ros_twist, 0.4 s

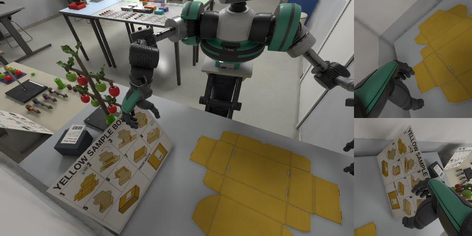R 619 -214 1073, -14 27 -95, 47 -83 -30, 67, tips 15 6 124, 21 88 125, 4 88 125, -12 89 122, -27 89 109. L 498 466 941, -9 0 -100, -99 12 9, 68, tips 15 -6 124, 21 -88 126, 4 -88 125, -12 -88 122, -27 -91 109. Base. Camera 925 25 1497, -61 -25 -75, -31 95 -6

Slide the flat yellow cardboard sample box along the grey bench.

right_twist: {linear: {x: -0.047, y: 0.161, z: -0.138}, angular: {x: -0.10, y: -0.09, z: 0.70}}
right_gripper: {position: 0.067}
right_thumb: {thumb_x: 0.000, thumb_y: 0.000, thumb_z: 0.000}
right_index: {index_x: 0.000, index_y: 0.000, index_z: 0.000}
right_middle: {middle_x: 0.000, middle_y: 0.000, middle_z: 0.000}
right_ring: {ring_x: 0.000, ring_y: 0.000, ring_z: 0.000}
right_little: {little_x: 0.000, little_y: 0.000, little_z: 0.000}
left_twist: {linear: {x: 0.111, y: 0.129, z: -0.163}, angular: {x: 0.04, y: 0.16, z: -0.21}}
left_gripper: {position: 0.068}
left_thumb: {thumb_x: 0.000, thumb_y: 0.000, thumb_z: 0.000}
left_index: {index_x: 0.000, index_y: 0.000, index_z: 0.000}
left_middle: {middle_x: 0.000, middle_y: 0.000, middle_z: 0.000}
left_ring: {ring_x: 0.000, ring_y: 0.000, ring_z: 0.000}
left_little: {little_x: 0.000, little_y: 0.000, little_z: 0.000}
cmd_vel: {linear: {x: 0.000, y: 0.000}, angular: {z: 0.000}}
